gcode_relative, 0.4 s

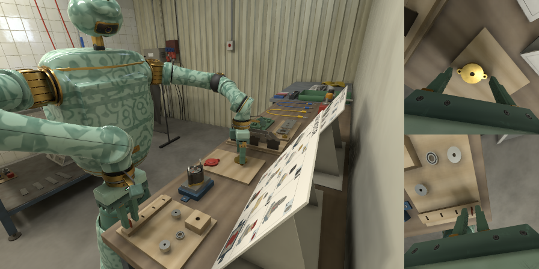R 423 -233 49, 0 0 -100, 0 -100 0, 18. L 517 235 38, 0 0 -100, 51 -86 0, 85. Base. Camera 811 -443 433, -53 76 -38, 83 56 -5

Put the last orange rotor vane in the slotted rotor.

T1 G91 G1 X-0.2 Y0.0 Z0.4 A0.0 B-0.4 C-0.5 S1.1
